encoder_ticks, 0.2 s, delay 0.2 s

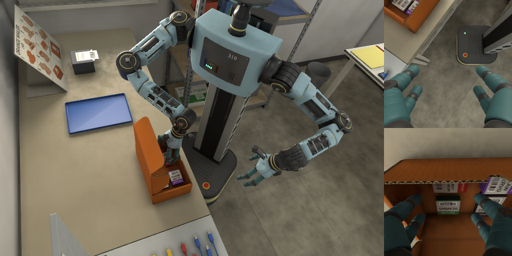R joints 73 18 -104 105 52 -89 38, 408 -43 820, 28 -20 -94, 57 82 0, 80, tips 18 -48 131, 19 48 131, -19 48 131, -19 -47 131. L joints -28 63 26 127 91 -91 25, 328 301 928, -1 -42 -91, -100 0 0, 87, tips 19 51 132, 19 -52 131, -19 -52 131, -19 52 131. Torso joints 707. Base. Camera 924 293 1794, -57 -26 -78, -55 83 13
2874,2252,867,3241,2642,1038,2484,80,18,-48,131,19,48,131,-19,48,131,-19,-47,131,1735,2761,2342,3497,3083,1015,2332,87,19,51,132,19,-52,131,-19,-52,131,-19,52,131,707,0,0,2048

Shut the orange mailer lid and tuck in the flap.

2924,2354,919,3416,2709,939,2563,79,18,-49,131,19,48,131,-19,48,131,-19,-47,132,1735,2761,2342,3498,3083,1014,2334,87,19,51,131,19,-52,131,-19,-52,131,-19,52,131,707,0,0,2048
